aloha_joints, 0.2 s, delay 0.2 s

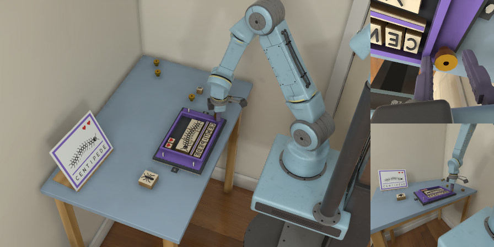R joints 21 31 9 134 -21 19 -33, 413 -85 50, 0 0 -100, 51 -86 0, 35. Torso joints 461. Base. Camera 34 1140 1331, 27 -64 -72, -92 -39 0
[0.364, 0.537, 0.158, 2.337, -0.375, 0.328, -0.570, 0.49, 0.461, 0.000, 0.000, 0.000]

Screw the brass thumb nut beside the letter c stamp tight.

[0.569, 0.554, 0.362, 2.351, -0.710, 0.374, -1.179, 0.49, 0.461, 0.000, 0.000, 0.000]
